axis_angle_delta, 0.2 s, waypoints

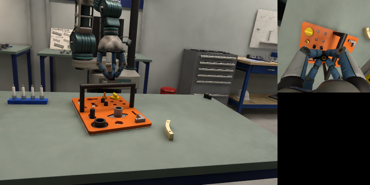R 448 -3 157, 11 6 -99, 96 -25 9, 21, tips 0 -20 157, 21 0 157, 0 20 157, -20 0 157. Base. Camera 1326 -75 347, -93 21 -29, 19 98 9

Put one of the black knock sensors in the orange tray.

position: 0.4 -6.8 -5.4; rotation: 0.03 -0.04 -1.00 10.7; gripper: 0.8; thumb: 0.0 1.3 -0.7; index: -2.2 0.0 -1.2; middle: 0.0 -2.2 -1.2; ring: 2.3 0.0 -1.3
base: 0.0 0.0 0.0
